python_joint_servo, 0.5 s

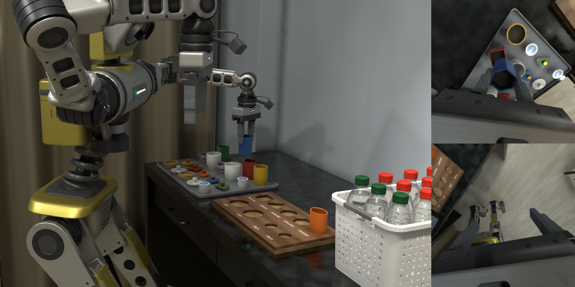R joints -8 126 38 119 -46 93 -135, 304 -265 391, 0 0 -100, 0 -100 0, 110. L joints 97 93 -102 94 -91 85 -31, 339 541 152, 0 1 -100, -53 -85 -1, 46. Torso joints 372. Base. Camera 485 -1259 576, -14 96 -24, 99 14 2
right.servo_j([-0.137, 2.191, 0.660, 2.076, -0.807, 1.630, -2.356])
right.gripper.move(0.110)
left.servo_j([1.693, 1.630, -1.780, 1.633, -1.591, 1.486, -0.548])
left.gripper.move(0.046)
torso.move(0.372)
base.move(0.000, 0.000, 0.000)

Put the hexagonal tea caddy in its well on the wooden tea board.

right.servo_j([-0.136, 2.190, 0.659, 2.076, -0.807, 1.630, -2.356])
left.servo_j([1.800, 1.388, -1.945, 1.771, -1.563, 1.420, -0.286])
left.gripper.move(0.042)
